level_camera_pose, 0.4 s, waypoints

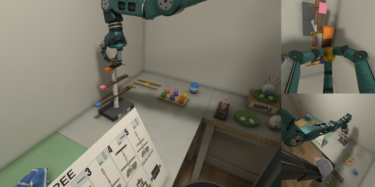R -127 309 803, -19 94 28, -50 -34 80, 23, tips 0 -18 152, 18 10 152, -18 10 152. Base. Camera 617, 1 53 85, 100 -1 0
R468577451481594528450466580023t500500500i500500500m500500500 B500500500

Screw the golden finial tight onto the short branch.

R467577451504595530529470591008t500508497i484494492m515495493
